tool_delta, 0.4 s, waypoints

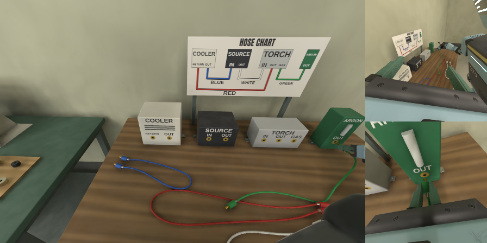R 714 486 454, 1 61 79, 100 1 -3, 16. L -295 55 165, 89 16 43, 37 28 -88, 110. Base. Head -19 37. Camera 1395, 0 60 80, 100 0 0

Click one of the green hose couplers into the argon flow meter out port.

R509501517500501500484 L500500500500500500500 B500500500
